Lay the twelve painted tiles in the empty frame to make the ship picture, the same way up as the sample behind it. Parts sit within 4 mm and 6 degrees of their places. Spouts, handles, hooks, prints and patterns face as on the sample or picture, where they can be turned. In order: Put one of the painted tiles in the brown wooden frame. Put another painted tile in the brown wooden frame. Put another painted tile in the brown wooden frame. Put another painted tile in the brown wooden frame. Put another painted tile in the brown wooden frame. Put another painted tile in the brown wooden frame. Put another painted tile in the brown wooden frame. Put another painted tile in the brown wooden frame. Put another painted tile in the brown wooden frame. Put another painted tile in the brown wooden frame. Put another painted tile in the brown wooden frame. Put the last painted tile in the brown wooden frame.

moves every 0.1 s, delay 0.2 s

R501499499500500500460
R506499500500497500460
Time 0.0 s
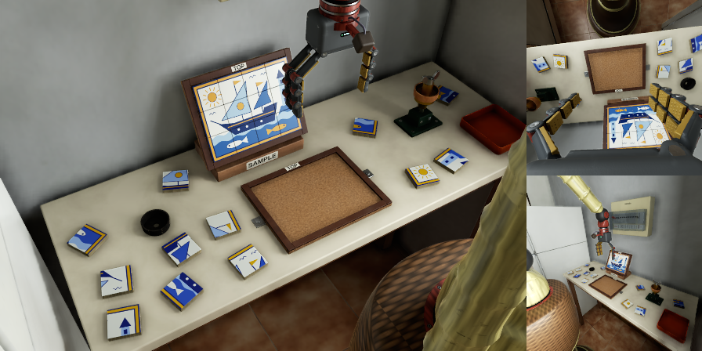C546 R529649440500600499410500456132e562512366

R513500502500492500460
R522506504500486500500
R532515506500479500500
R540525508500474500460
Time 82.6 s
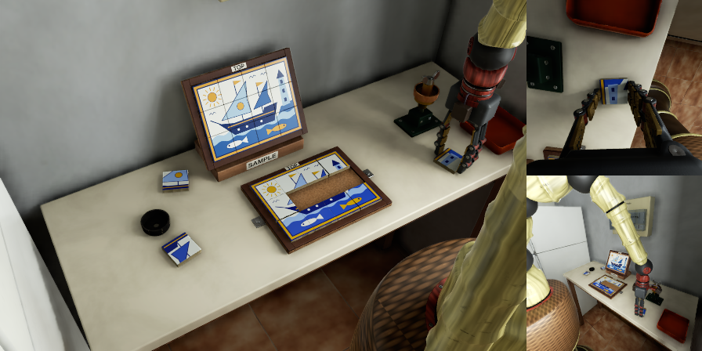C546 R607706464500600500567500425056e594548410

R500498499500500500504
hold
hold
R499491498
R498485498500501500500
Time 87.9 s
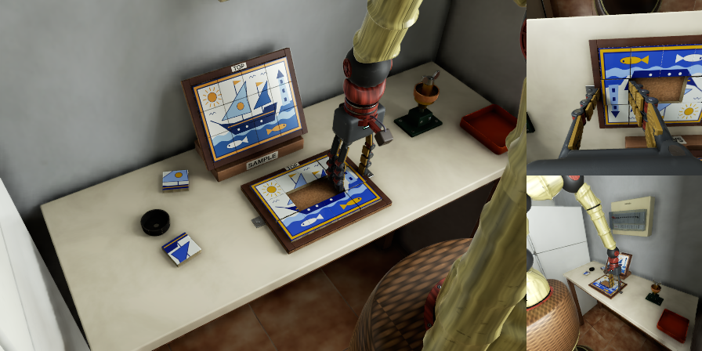C546 R546703448501600500413500450061e558541401

R454483482500486500500
R443485478500481500500
R436487477500478500500
R433489477499475501500
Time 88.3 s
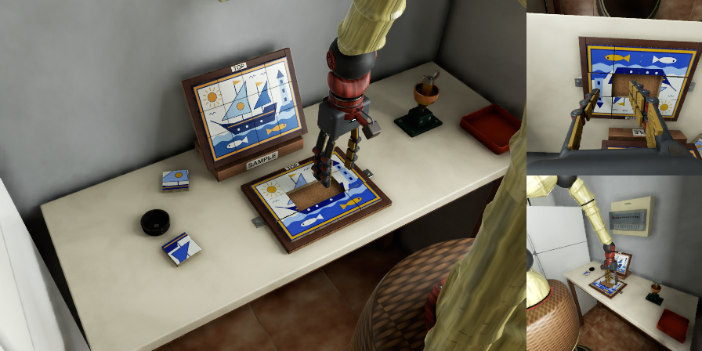C546 R535696444501600500420501440065e553536395

R432491478499474501500
R432492481499474501500
R432494483499475501500
R432496487499475501500
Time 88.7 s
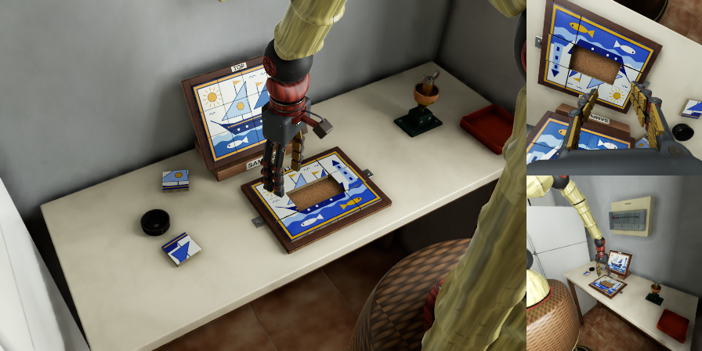C546 R507692435501600501445501416068e539535387

R431500494499476501500
R432504503499476502500
R439509516499478502500
R449513526500481502500
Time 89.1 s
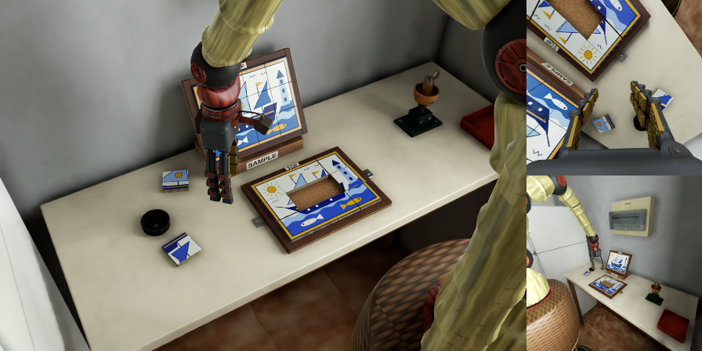C546 R478691430502600500478501402068e524539384

R462517533500485502500
R474517535500489501500
R486515529500493501500
R494511520
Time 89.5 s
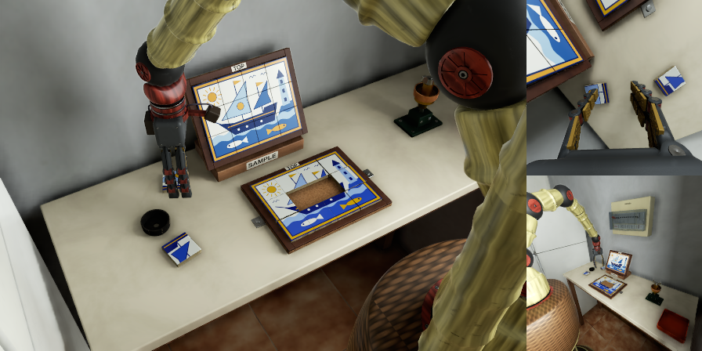C546 R455697439501600499506499400068e511553390

R500505510501499502500
hold
hold
hold
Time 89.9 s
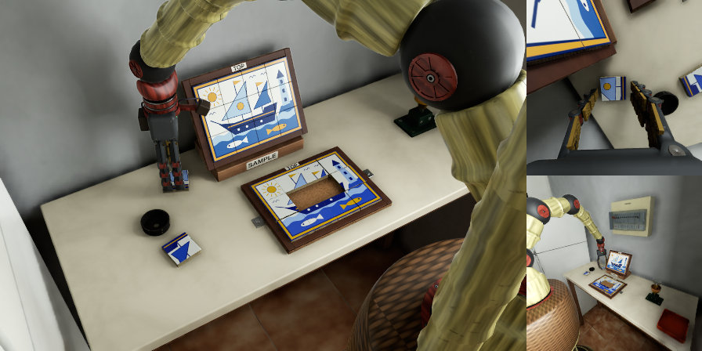C546 R450702448501600499513499401068e508561396

R501505500
R501510500
R501509500
R501503500501500500484
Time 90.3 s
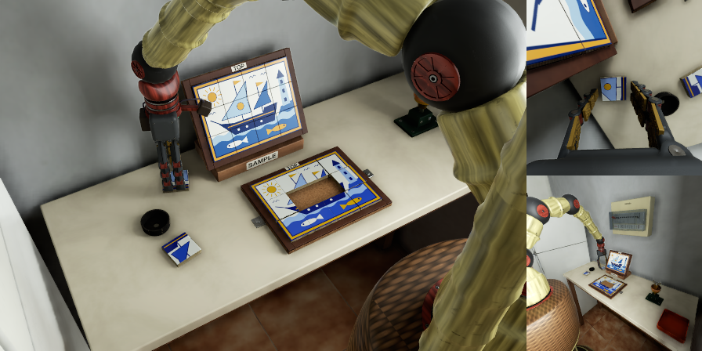C546 R451703448500600499513499401068e508561396

R501500499
R502500499500500500500
hold
R501499500
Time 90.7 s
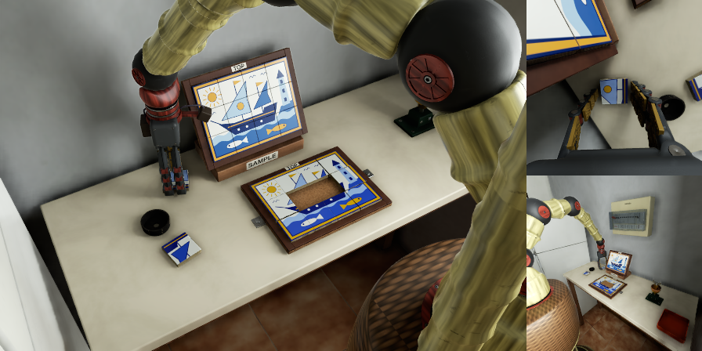C546 R450706448501600500513500401068e507563396

hold
hold
R501498499500500500493
R502498500500500500504
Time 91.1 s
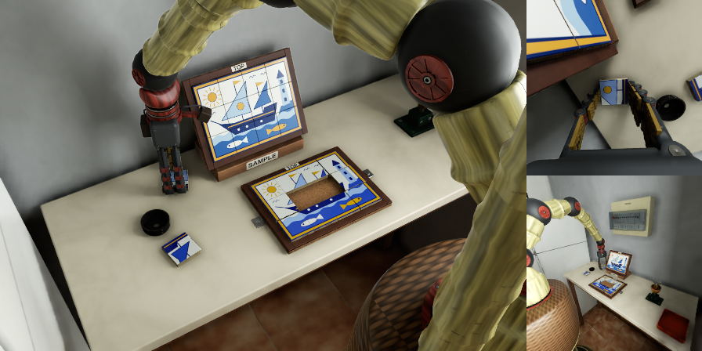C546 R450706449501600500513500401056e507564397

hold
hold
R501498499
hold
hold
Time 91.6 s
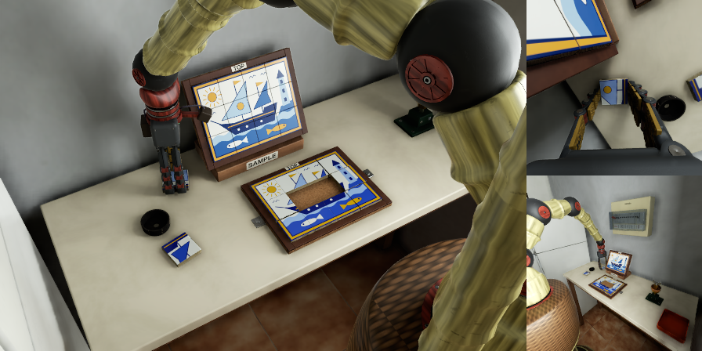C546 R451706449501600500513500401056e507564397

hold
R501491499
R502484497
R508477487500498500500
R517474474500497500500
R529474465500495500500
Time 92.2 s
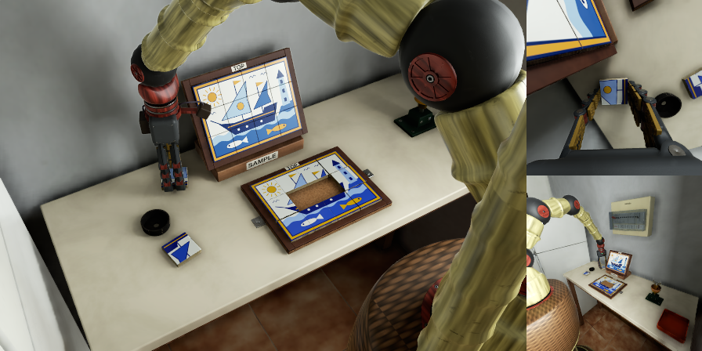C546 R451703448501600500513500401056e508562396

R542477463500492500500
R556484470499490500500
R565490480499490499500
R571497490499489499500
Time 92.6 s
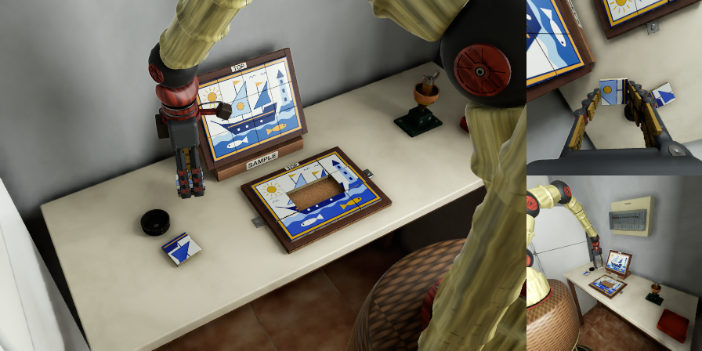C546 R464693433500600501523501403056e516547387

R572502497499489499500
R572506503499489499500
R570508507500490499500
R562510508500492499500
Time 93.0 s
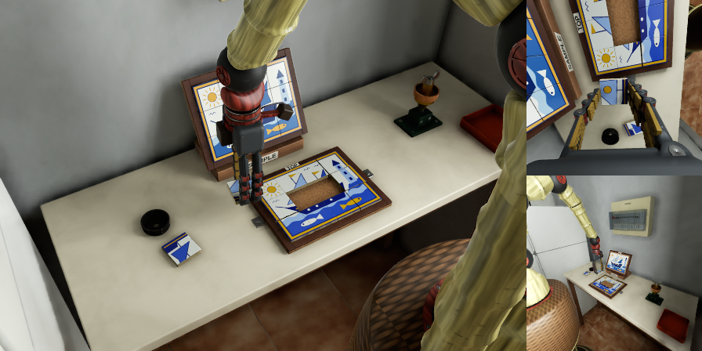C546 R493693430499600500538500407056e531537384

R552511509500493499500
R536510508501495499500
R523509506
R511505503501499499500
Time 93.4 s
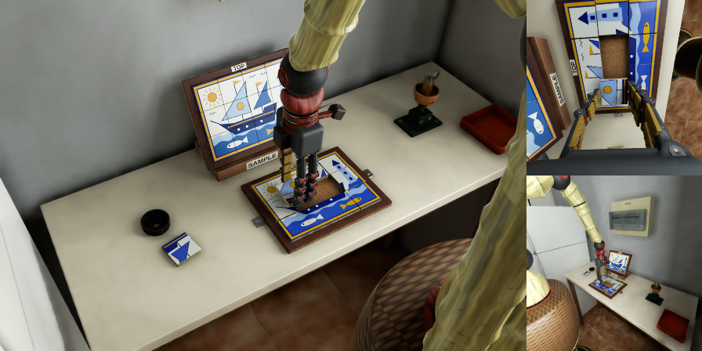C546 R517698433499600499549500413056e542536389

R504501501500499499500
hold
hold
R501500500
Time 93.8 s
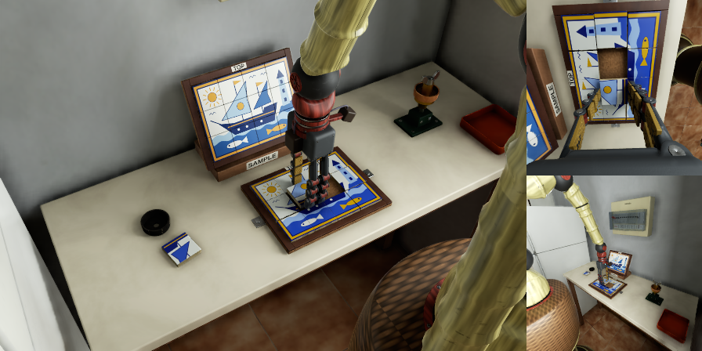C546 R521700434500600500550499413056e544537391

R501502500
R501504500
R501504500
R500503499
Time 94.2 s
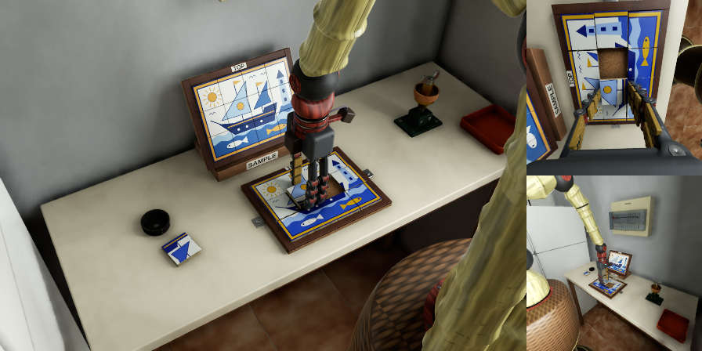C546 R521701434500600500550499413056e544538392

R499501498
hold
R500499499
hold
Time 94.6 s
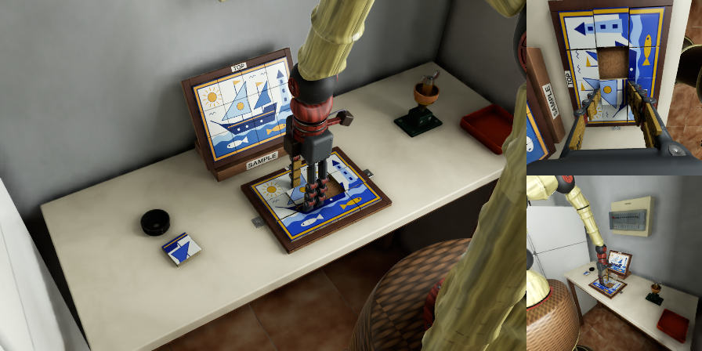C546 R521703434501600500550499413056e543539393

hold
R500499499500500500510
R500499499500500500505
hold
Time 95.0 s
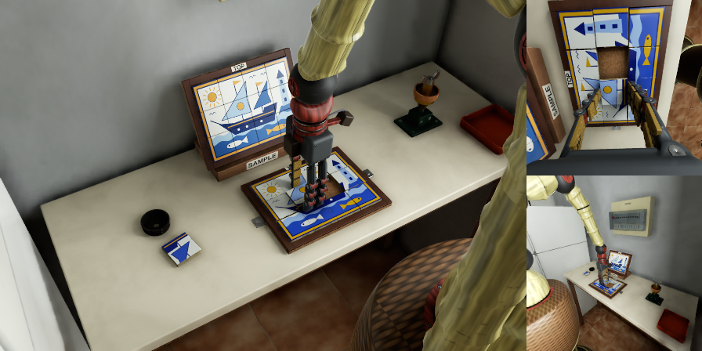C546 R521703434501600500550499413056e543539393

hold
hold
R501499499
hold
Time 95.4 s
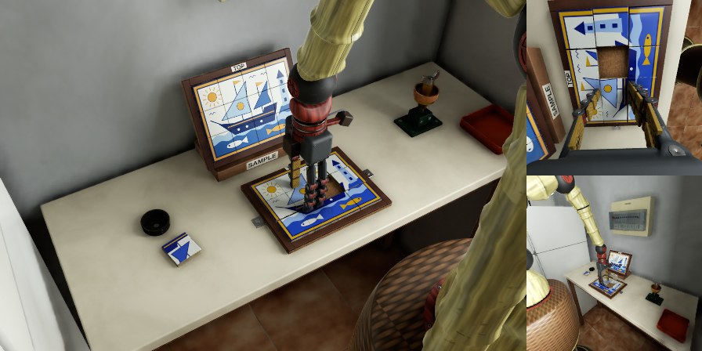C546 R520703434501600500550499413061e543539393

hold
R501492500
R500486499500499500507
R492483495500493500500
R483486488500484500500
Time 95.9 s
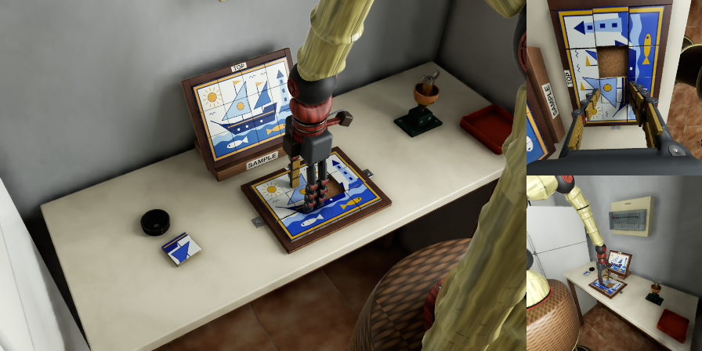C546 R520702434501600499550499413061e543539392

R469489483500473500500
R458493477500465500500
R448497473500457500500
R442499469499452501500
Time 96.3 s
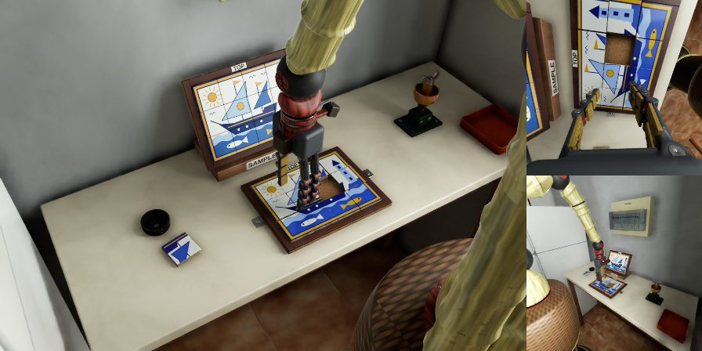C546 R513696430501600500568499426062e541535387

R440501467499450501500
R440502468499450501500
R444505469499451501500
R446505471499455501500
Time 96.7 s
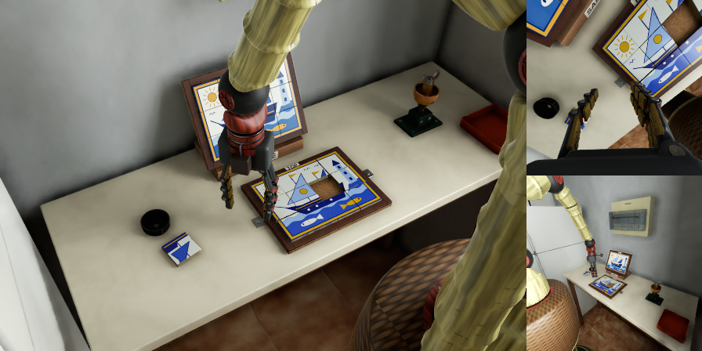C546 R489696418501600500599499485068e528537380

R455506475499462501500
R464506480499470501500
R478507487499480502500
R488506493500488502500
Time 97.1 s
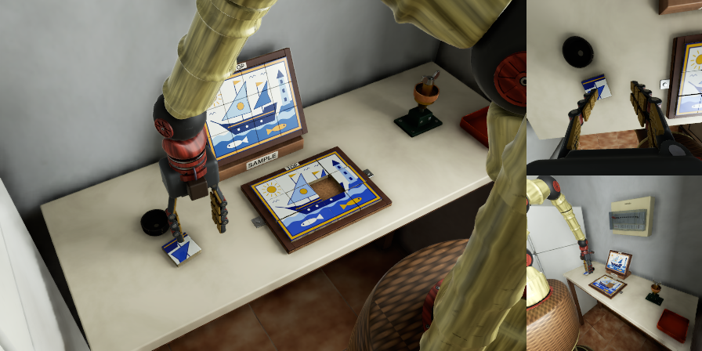C546 R466699406502600500588498548068e514542374

R497503497500495501500
hold
hold
R501504500
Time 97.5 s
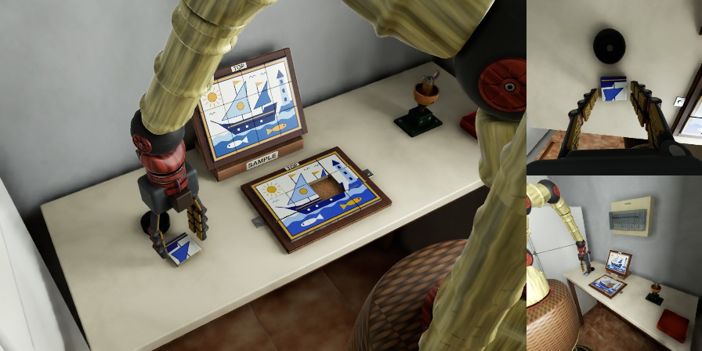C546 R459702402501600500576499565068e510545372

R500509500
R501508500
R501503500500500501484
R502500499
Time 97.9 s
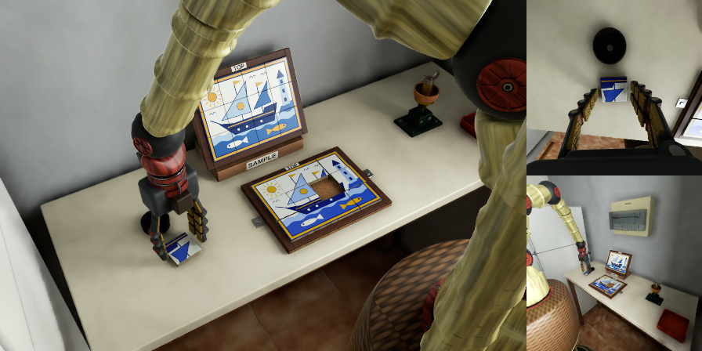C546 R459704402501600500576499565068e509547373

R502500499
R501499500500500500500
hold
hold
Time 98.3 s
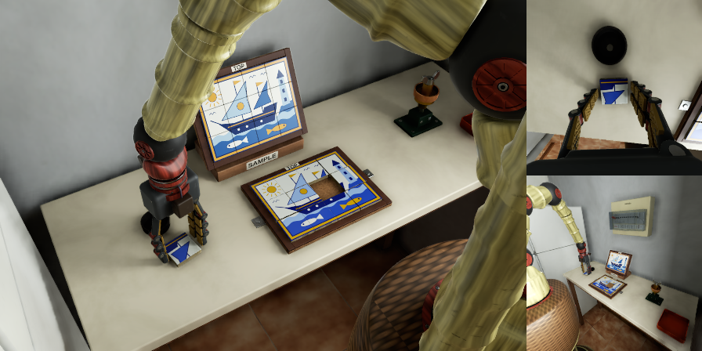C546 R459706402500600500576500565068e508548373

hold
R501498499500500500493
hold
hold
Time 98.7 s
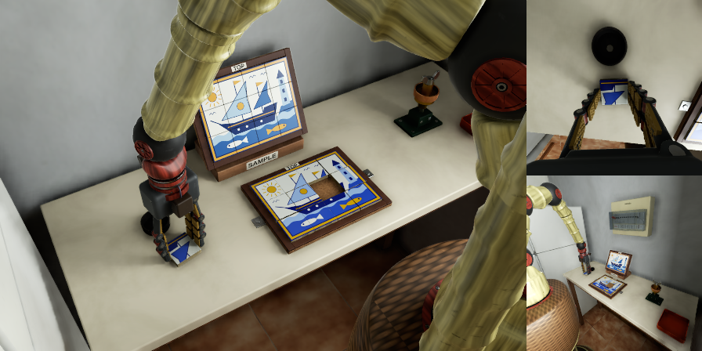C546 R459706402500600500576500565056e508548373

hold
R502492500
R503485500500501500500
R506483502500507500500
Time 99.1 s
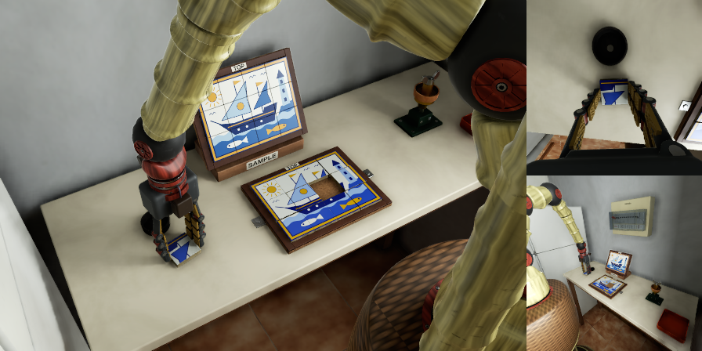C546 R459706402501600500576500565055e508548373

R512487505500514500500
R520490510500524500500
R527491514500533500500
R532492516500540500500
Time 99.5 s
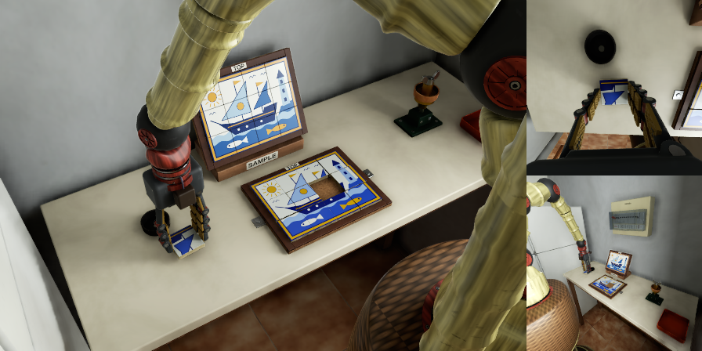C546 R462701404501600500584500554055e511544373

R536493518500544500500
R537493518500545500500
R537494518500546499500
R537495518500546499500
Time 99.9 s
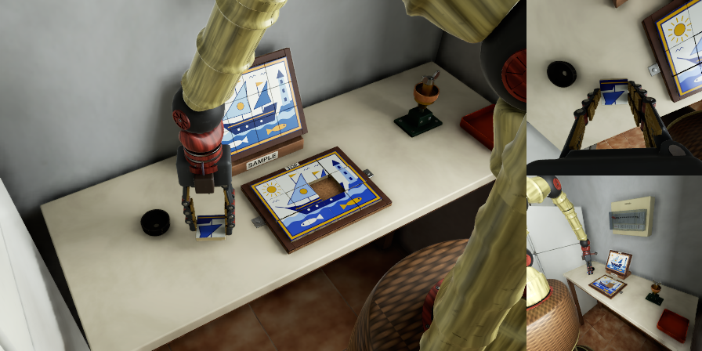C546 R476698411500600499600500496055e519540376

R537497519501546499500
R537497519501546499500
R536497519500547499500
R537497518500547500500
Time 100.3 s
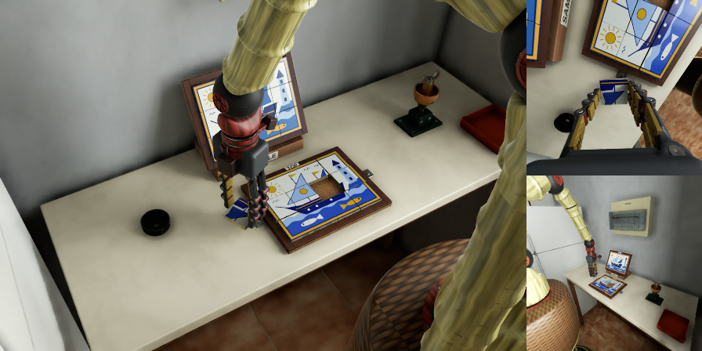C546 R491697419500600500576500435055e528537380

R537498518500546500500
R537499519501546500500
R537500518500546499500
R537500518500546499500
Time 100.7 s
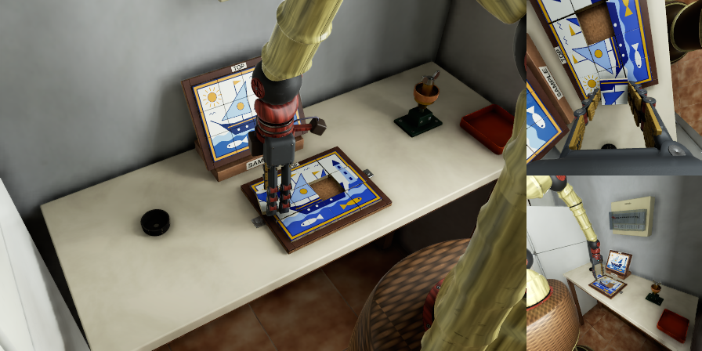C546 R506697427499600499517499401055e537536385

R536500518500546499500
R535501517500545499500
R533501516500542500500
R528501514501535500500
